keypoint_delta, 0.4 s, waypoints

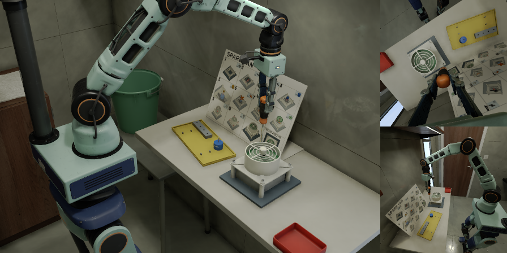R 249 699 1242, 1 100 0, -39 0 92, 31. Base. Camera 955, 0 54 84, 100 0 0

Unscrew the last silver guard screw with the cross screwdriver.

R502502500498500543498500458 B500500500
